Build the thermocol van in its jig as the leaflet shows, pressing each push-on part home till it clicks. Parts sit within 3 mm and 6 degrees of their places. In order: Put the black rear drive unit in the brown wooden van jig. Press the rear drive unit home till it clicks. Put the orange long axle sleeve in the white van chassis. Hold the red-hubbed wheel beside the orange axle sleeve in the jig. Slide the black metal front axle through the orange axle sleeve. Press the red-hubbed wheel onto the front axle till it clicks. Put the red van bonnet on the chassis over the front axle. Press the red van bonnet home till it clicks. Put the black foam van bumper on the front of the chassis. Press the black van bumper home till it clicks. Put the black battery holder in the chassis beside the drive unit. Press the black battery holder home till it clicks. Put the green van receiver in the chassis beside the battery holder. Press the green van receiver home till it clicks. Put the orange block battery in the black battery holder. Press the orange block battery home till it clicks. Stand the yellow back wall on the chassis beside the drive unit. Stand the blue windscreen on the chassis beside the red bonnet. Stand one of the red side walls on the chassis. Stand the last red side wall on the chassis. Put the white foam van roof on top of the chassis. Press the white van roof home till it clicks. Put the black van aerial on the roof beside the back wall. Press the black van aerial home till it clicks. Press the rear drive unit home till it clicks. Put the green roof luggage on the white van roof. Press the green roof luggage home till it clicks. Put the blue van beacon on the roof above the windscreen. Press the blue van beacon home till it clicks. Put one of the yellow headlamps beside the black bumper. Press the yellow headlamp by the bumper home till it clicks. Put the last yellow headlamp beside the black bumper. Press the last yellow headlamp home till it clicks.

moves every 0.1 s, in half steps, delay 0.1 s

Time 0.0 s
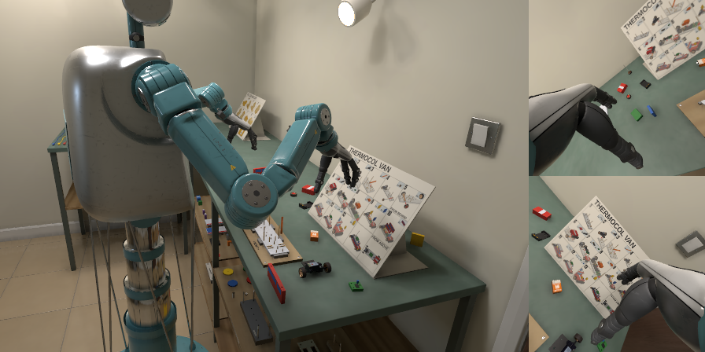C520 R552590478500600500587500550096t515488623i521606624m504606625e496575411 L481592566500600500413500450096t515512623i521394624m504394625e416555613

hold
E509497
E529492
E549486
E553485
E537489
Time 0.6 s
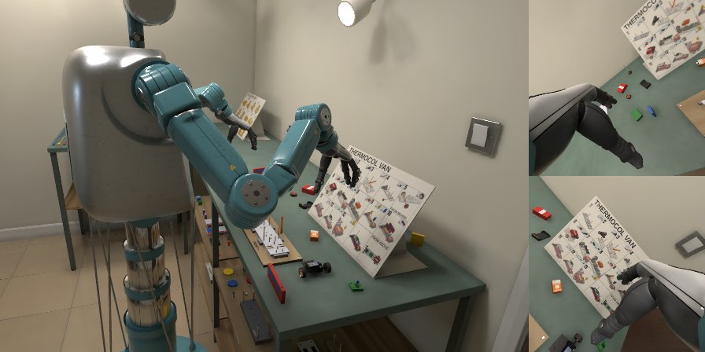C520 R552590478500600500587500550096t515488623i521606624m504606625e496575411 L481592566500600500413500450096t515512623i521394624m504394625e416555613

hold
hold
hold
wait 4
Li499500500m500508500
Li497500500m500530494
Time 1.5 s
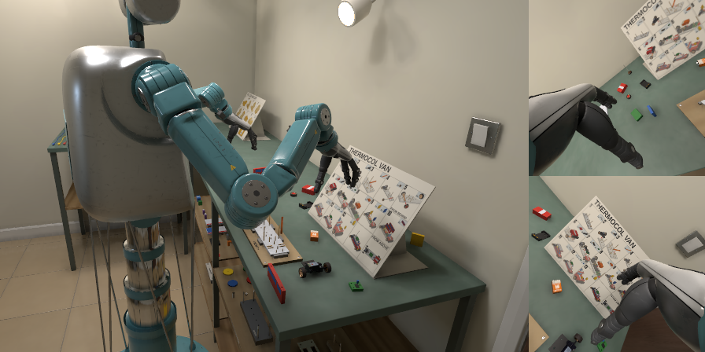C520 R552590478500600500587500550096t515488623i521606624m504606625e496575411 L481592566500600500413500450096t515512623i521394624m504398625e416555613

Li495500500m501553474
Li495500500m502553453
Lm502533456
Lm501511473
hold
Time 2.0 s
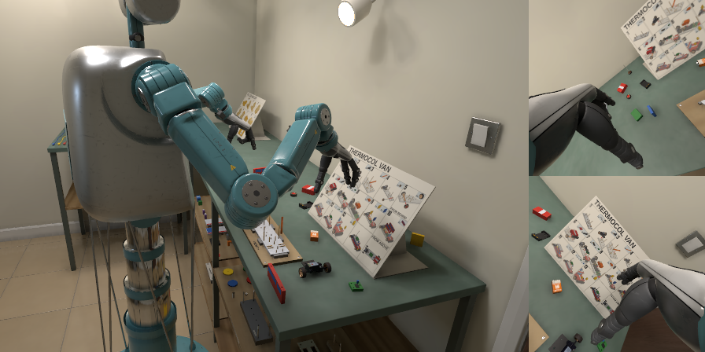C520 R552590478500600500587500550096t515488623i521606624m504606625e496575411 L481592566500600500413500450072t515512623i515395624m506456576e416555613

Lm500500497
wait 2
Ri498500500m500487500
Ri496500500m500461491
Ri495500500m501443468
Ri496500500m502452453
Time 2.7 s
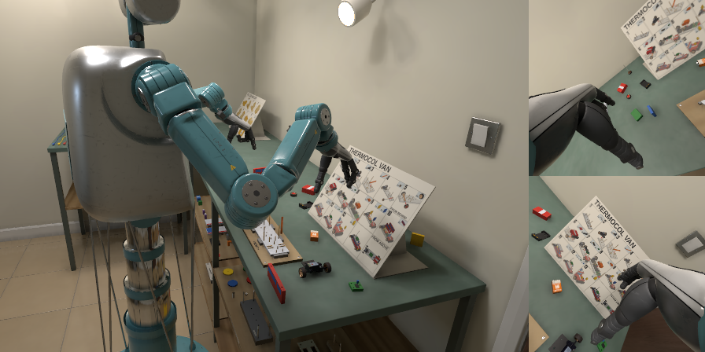C520 R552590478500600500587500550084t515488623i518606624m504569616e496575411 L481592566500600500413500450072t515512623i515395624m506456574e416555613

Rm502475458
Rm501493477
hold
hold
hold
R509498489500510500500t500501500i499495501 L495496516500508500500t500499500i500505501
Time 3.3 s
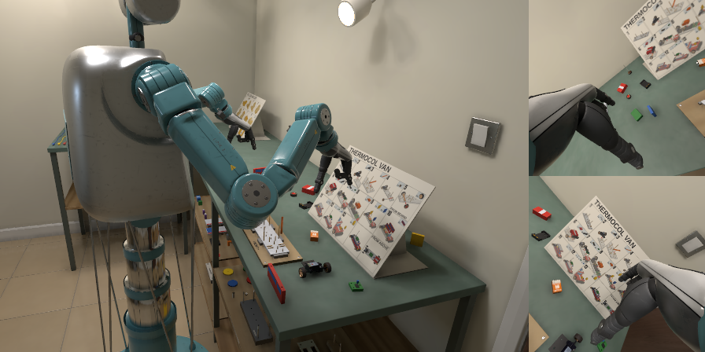C520 R552590478500600500587500550072t515488623i516605624m506544575e496575411 L481592566500600500413500450072t515512623i515395624m506456574e416555613

R516496477500520500500t500506501i500489501 L493492533500518500500t500494502i500512502
R522494466500528500500t500512501i500484501 L490490550500528500500t500489501i500517501
R529494459500534500500t500516501i500486500 L488492560500532500500t500485501i500514501
R531498455500536500500t500513500i500487500 L487496566500534500500t500488500i500512500
R531502455500536500500t500512500i500487500 L487500566500536500500t500490500i500512500
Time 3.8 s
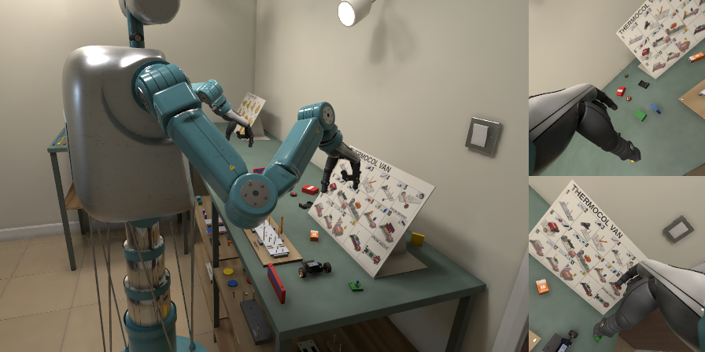C520 R558589469500600500597500526047t515503624i515586625m506544575e496574410 L478590580500600500404500473048t515498625i515413626m506456574e398547620

R531504455498538499500t500513500i500487500 L486504564500536500500t500489500i500511500
R531504455498538499500t500513500i500488500 L486508564500536500500t500488500i500505500
R532504456500536500500t500512500i500495500 L486514564500536500500t500489500i500505500
R532508456500536500500t500509500i500496500 L487520562498534499500t500500499
R530510457498536499500t500504499i500493499m500500499 L487528557500534500500t500491499i501515498m500500498
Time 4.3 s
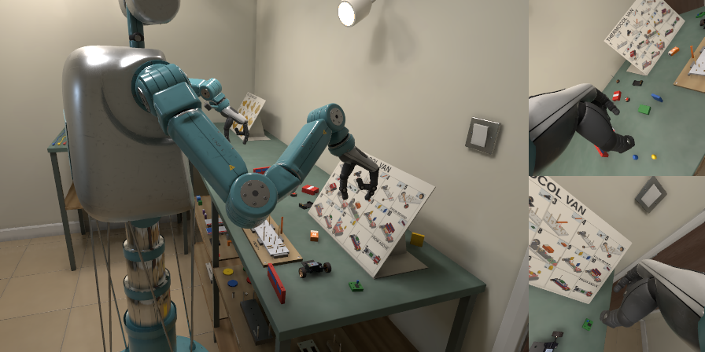C520 R566590458500600501600500495024t515519624i515573625m506544575e497574410 L475592595500600500400500503029t515484625i515424626m506456574e382541622

R530512457498536499500t500499500i500499500 L489534551500534500500t500499500i500501500m500501500
R530514457500538500500t500499500 L492534537500528500500t500496500
R530516457500538500500t501511498i501491498m500500499 L497528521500520500500m500500501
R529516459498536499500t500501500i499500500m500500501 L499516509
R529520459498536499500t500505499i500496499m500500501 L499506502
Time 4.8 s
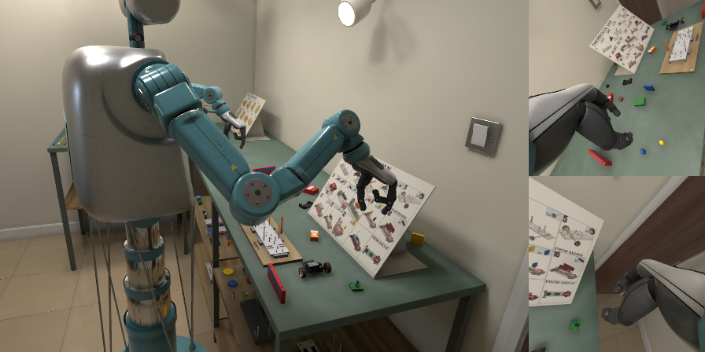C520 R574594446500600501592500461015t516525623i516566624m506543573e499574413 L473600605500600500404500527025t515481624i515426626m506457574e380541622

R528524461500536500500t499497501i499505501
R527526462500536500500
R525532466498538499500
R524536467498538499500
R522540471500536500500
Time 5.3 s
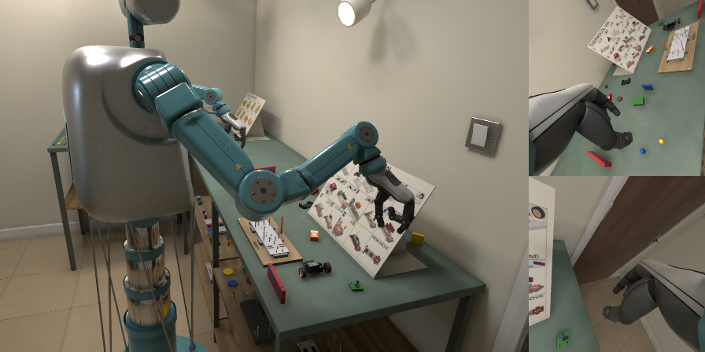C520 R581601436500600500573500432018t515524624i515570625m506543575e501574419 L473600605500600500404500527025t516481624i515426626m506456574e380541622

R517540475500534500500
R510534483498528499500
R505526491498520499500
R504514498
hold
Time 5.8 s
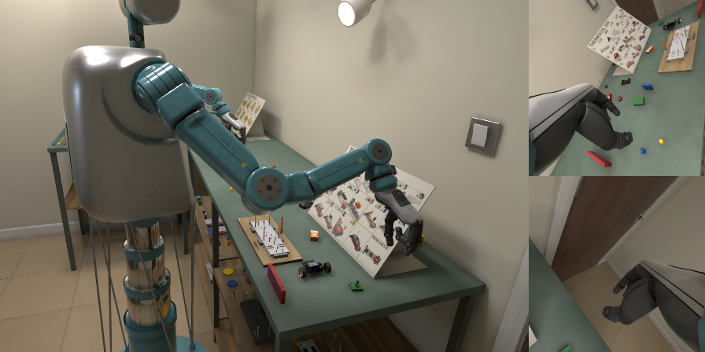C520 R584610431499600500554500416018t515523624i515570625m506543575e503575425 L473600605500600500404500527025t516481624i515426626m506456574e380541622

hold
hold
B500503499
B500511495
B500524491
B500536486
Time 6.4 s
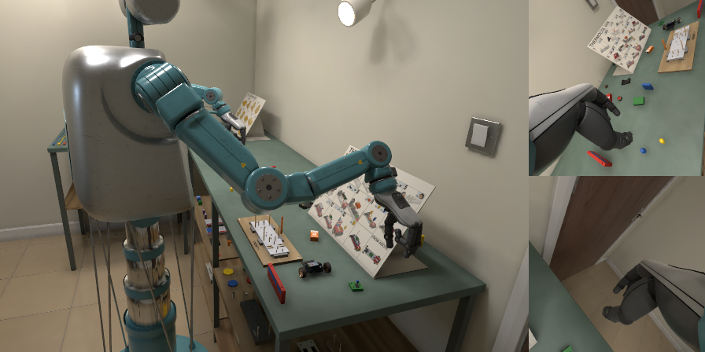C520 R582610431500600500553500415018t515523624i515570625m506543575e500575428 L473600607500600500404500528025t516481624i515426626m506456574e379541627

B500546482
B501554479
B501559476
B501562475
B501562475
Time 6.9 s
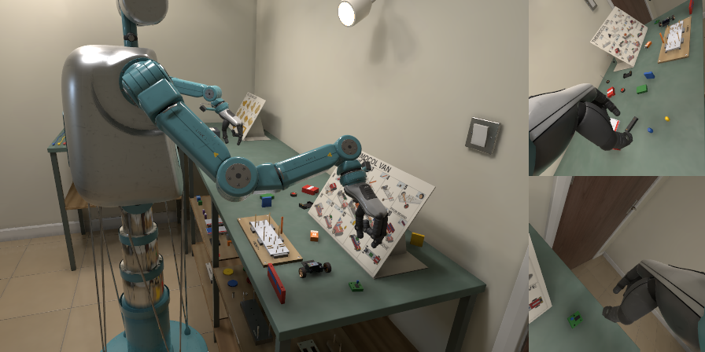C520 R563610444500600500546500411018t515523624i515570625m506543575e480575447 L468600627500600500407500536025t516481624i515426626m506456574e377541655

B501560476
B500555478
B500548481
B500538485
B500527489
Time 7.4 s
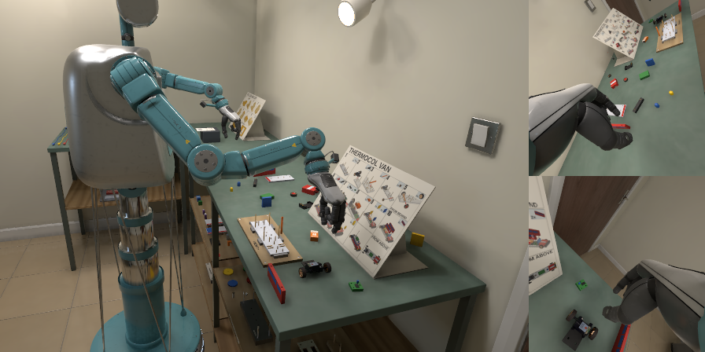C520 R544610458500600500539500408018t515523624i515570625m506543575e463575467 L465600649500600500410500543025t515481624i515426626m506456574e376541683

B500516494
hold
hold
hold
hold
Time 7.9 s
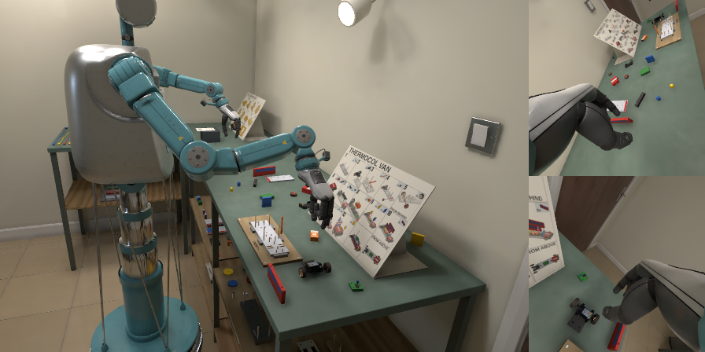C520 R541610461500600500537500407018t515523624i515570625m506543575e461575470 L465600653500600500411500545025t515481624i515426626m506456574e376541687

R499498502
hold
hold
hold
R500508500e500512506 L500508500e498514499
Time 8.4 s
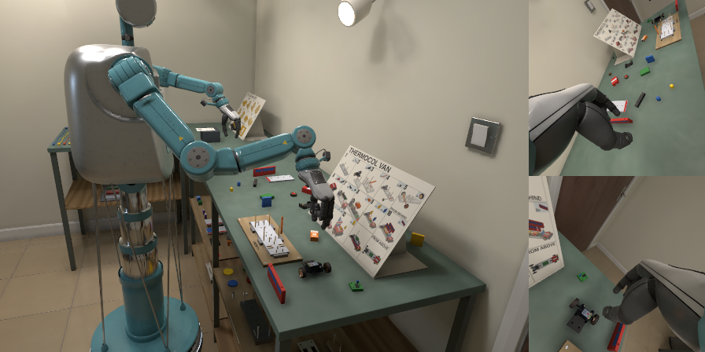C520 R541610461500600500537500407018t515523624i515570625m506543575e461575470 L464600653500600500411500545025t515481624i515426626m506456574e376541687

R500522500e500532517 L500522500e499536497
R499538502e499550521 L500538500e499556497
R502550501e498558523 L502550501e499564497
R500552500e499558521 L500552500e499562497
R500544500e500552517 L500544500e500554500
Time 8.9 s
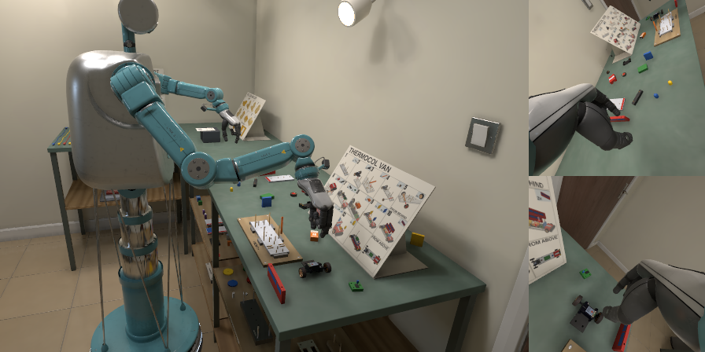C520 R541619461499600500537500407018t515523624i515570625m506543575e460587475 L465610653500600500411500545025t515481624i515426626m506456574e376555686

R500538500e502548511 L500538500e500548500
R500538500e502548513 L500538500e500548500
R500538500e503550516 L500538500e500548500
R500538500e504552518 L500536500e500550500
R500528500e506552519 L500528500e499548502
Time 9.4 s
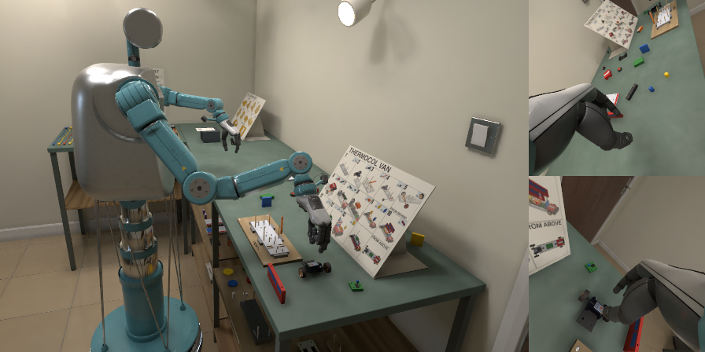C520 R541630461500600500537500407018t515523624i515570625m506543575e461601479 L465620653500600500411500545025t515481624i515426626m506456574e375568686

R500512500e506536519 L498514499e500534500
Re504514514 Le498516499
hold
hold
hold
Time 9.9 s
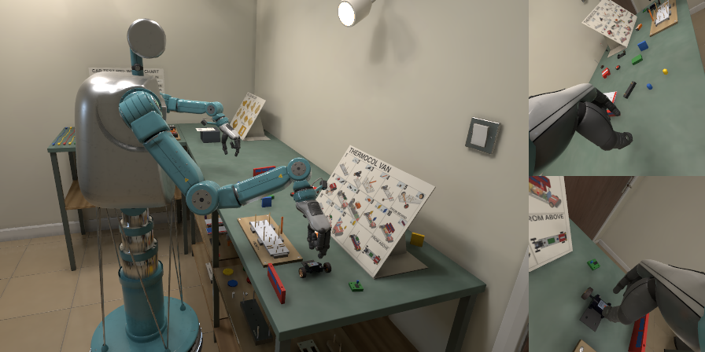C520 R541632461500600500537500407018t515523624i515570625m506543575e461605482 L464623653500600500411500545025t515481624i515426626m506456574e375573686

hold
hold
hold
R498520499
R496538501500502500500
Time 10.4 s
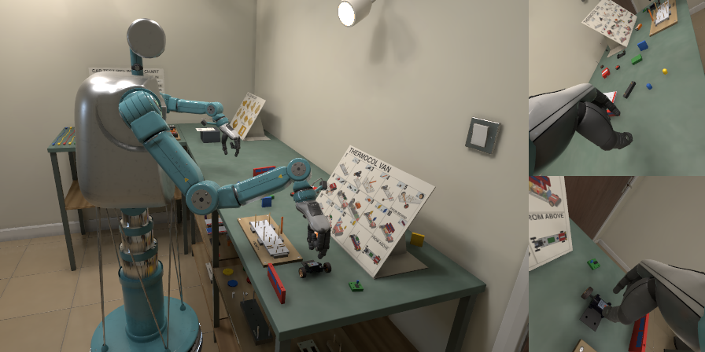C520 R541634461500600500537500407018t515523624i515570625m506543575e461606482 L464623653500600500411500545025t515481624i515426626m506456574e375573686

R497546501
R498544499
R500534500
R500522500
R500510500
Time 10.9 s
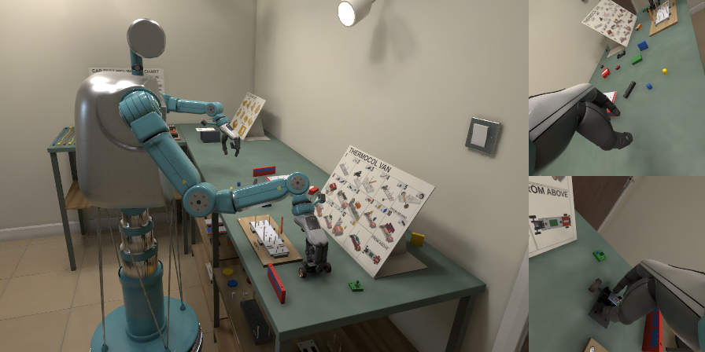C520 R540644461500600500536500407018t515523624i515570625m506543575e459608483 L464623653500600500411500545025t515481624i515426626m506456574e375573686

R500504500
hold
hold
Rt500501500
Rt500505500i500496500
hold
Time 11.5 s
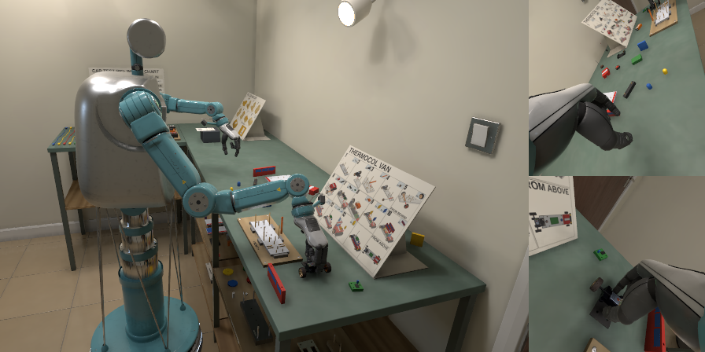C520 R540644461500600500536500407018t515524624i515570625m506543575e459608483 L464623653500600500411500545025t515481624i515426626m506456574e375573686

hold
Rt500504500i500496500
Rt500504500i500496500
Ri500496500
Rt500501500i500501500
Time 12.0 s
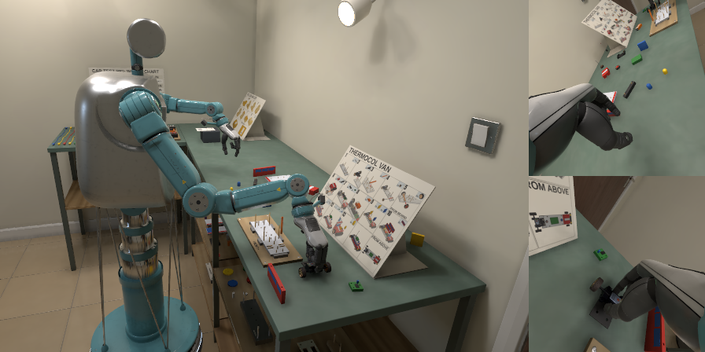C520 R540644461500600500536500407009t515530624i515565625m506543574e459608483 L464623653500600500411500545025t515481624i515426626m506456574e375573686

Rt500502499i500497499m500500499
Rt501506498i501493498m500500497
Rt500508498i501491498
R500488500m500500497
R500472500m500500497
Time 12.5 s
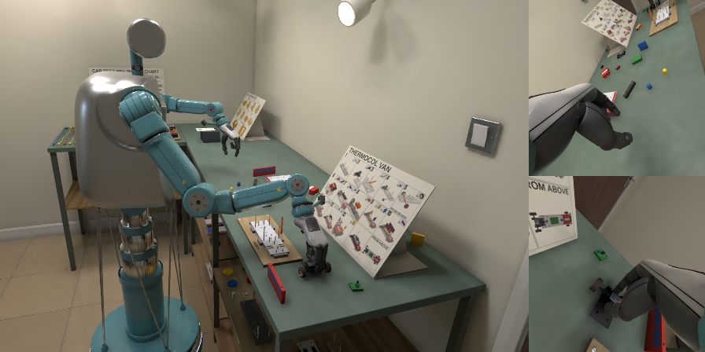C520 R540643461500600500536500407007t515531624i515563625m506544572e459608483 L464623653500600500411500545025t515481624i515426626m506456574e375573686

R500460500500488500500t501508498i501492498m500500497
R499454502500474500500m500500497
R496452505500464500500m500500497
R495454507500462500500
R494456511500464500500m500500497
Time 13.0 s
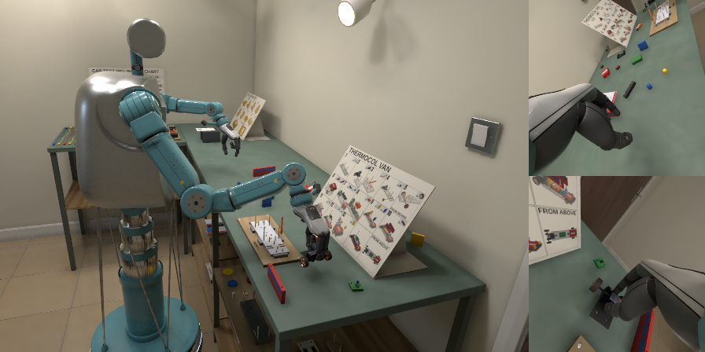C520 R540633462500600500554500416007t515531624i515563625m506544568e457608478 L464623653500600500411500545025t515481624i515426626m506456574e375573686

R492456512500464500500
R490456516500464500500m500500497
R487458519500464500500
R486460523502462501500
R485464524502462501500m500501498e492494474
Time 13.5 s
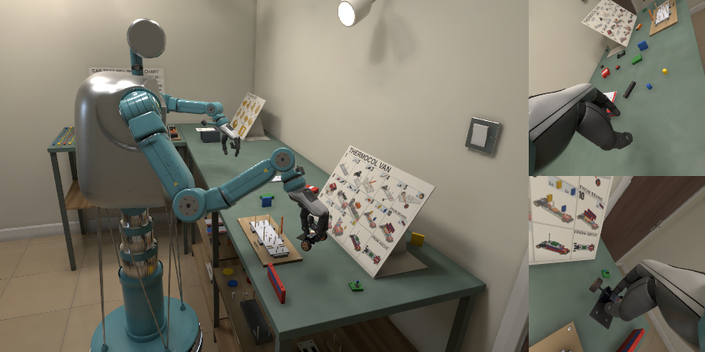C520 R537621466500600499579499439007t515531624i515563625m506544564e454607472 L464623653500600500411500545025t515481624i515426626m506456574e375573686

R484466526500464500500
R483468530500464500500
R480470531502464501500
R480474533501464503500
R480476533500464500500
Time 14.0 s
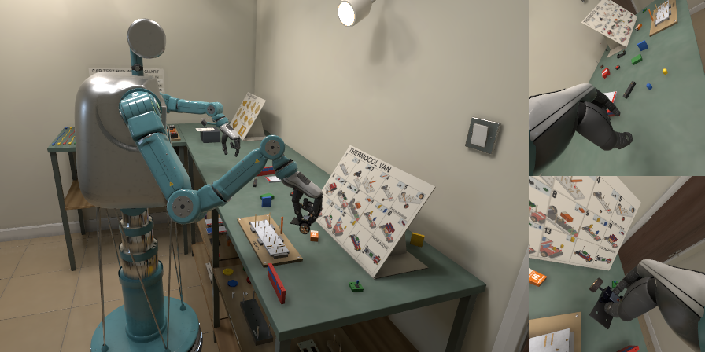C520 R533612474500600500595500469008t515531624i515563625m506545562e452606468 L464623653500600500411500545025t515481624i515426626m506456574e375573686

R479480535500464500500
R477482536502464501500
R476484538502462501500
R476488538500462500500
R476490538500464500500
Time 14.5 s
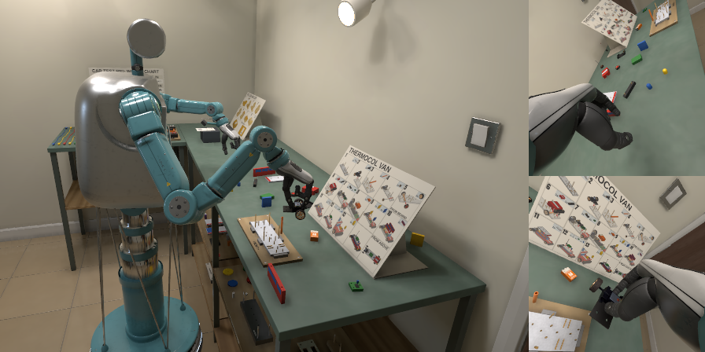C520 R527607484501600500600499504008t515531624i515563625m506545562e450606466 L464623653500600500411500545025t515481624i515426626m506456574e375573686

R478492539501464503500
R477494541501464503500
R475496540500464500500
R476498538500464500500e494496492
R482500527502474501500e496494488
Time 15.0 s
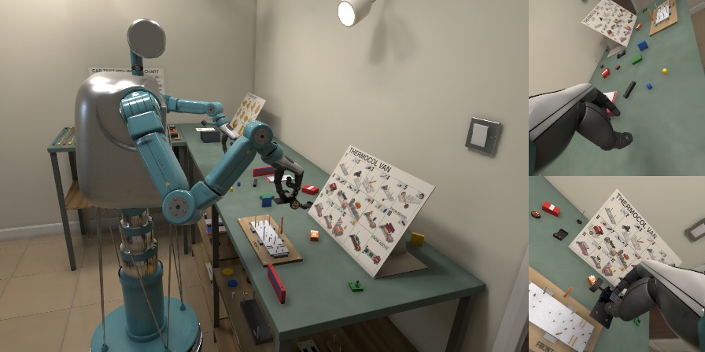C520 R520606495500600499593500537008t515531624i515563625m506545562e450605465 L464623653500600500411500545025t515481624i515426626m506456574e375573686

R492502512502488501500
hold
hold
R492500516500486500500
R480504533500470500500
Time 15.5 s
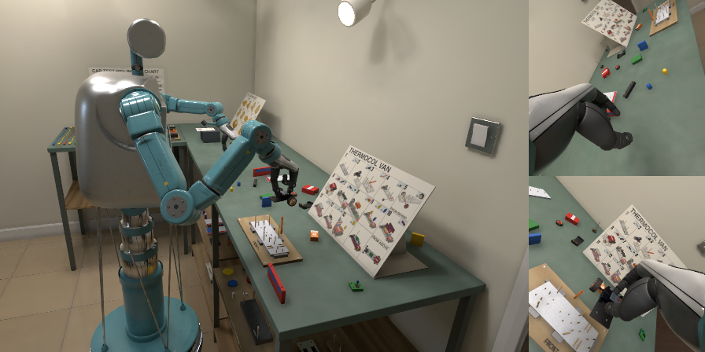C520 R518606498500600500589500546008t515531624i515563625m506545562e449605464 L464623653500600500411500545025t515481624i515426626m506456574e375573686

R475508540500464500500
R475510540500464500500
R478512539500462500500
R478514539502462501500
R478516539502464501500
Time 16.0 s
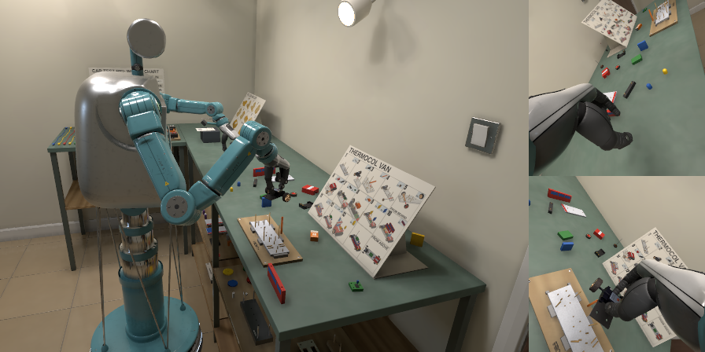C520 R512608508500600500568500573008t515531624i515563625m506545562e449606464 L464623653500600500411500545025t515481624i515426626m506456574e375573686

R477518536500464500500
R477522534500464500500
R479524535500464500500
R480526533500464500500
R480528531500462500500e501506515
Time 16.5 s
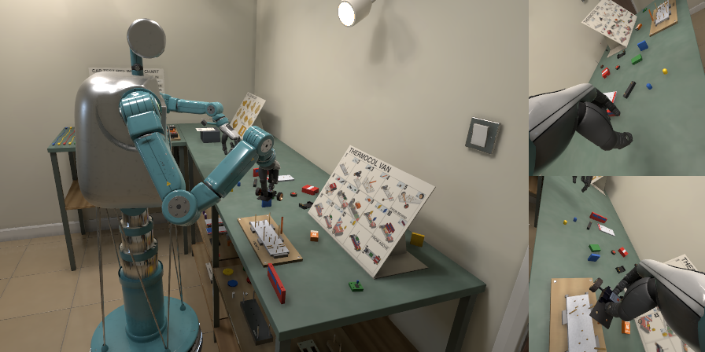C520 R506615519501600500537500593008t515531624i515563625m506545562e449607466 L464623653500600500411500545025t515481624i515426626m506456574e375573686

R483532530502462501500
R484534528502464501500
R485536524500464500500
R486538523500464500500
R486540521500464500500
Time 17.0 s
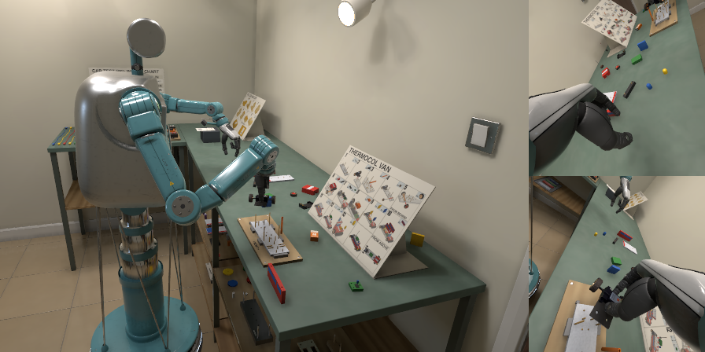C520 R502623525501600500506500600008t515531624i515563625m506545562e450608469 L464623653500600500411500545025t515481624i515426626m506456574e375572686

R489540519500464500500
R490542516500464500500
R491542514500464500500
R494534511500472500500
R498524506500480500500
